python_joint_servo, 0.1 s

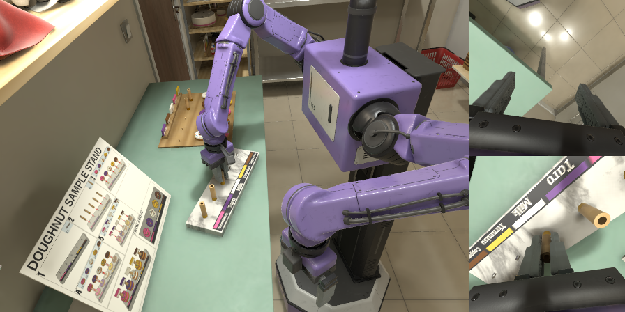R joints 134 -6 35 100 -18 -50 127, 450 -11 60, 0 0 -100, 87 50 0, 15. L joints 31 125 146 127 89 89 -172, 334 440 171, 0 0 -100, -34 94 0, 94. Torso joints 778. Base. Camera 473 741 780, -7 -76 -65, -98 18 -10
right.servo_j([2.344, -0.100, 0.615, 1.739, -0.321, -0.874, 2.221])
right.gripper.move(0.015)
left.servo_j([0.549, 2.179, 2.543, 2.216, 1.551, 1.555, -3.000])
left.gripper.move(0.094)
torso.move(0.778)
base.move(0.000, 0.000, 0.000)

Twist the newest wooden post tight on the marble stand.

right.servo_j([2.342, -0.099, 0.614, 1.736, -0.321, -0.876, 2.220])
right.gripper.move(0.030)
left.servo_j([0.548, 2.178, 2.544, 2.216, 1.551, 1.555, -2.999])
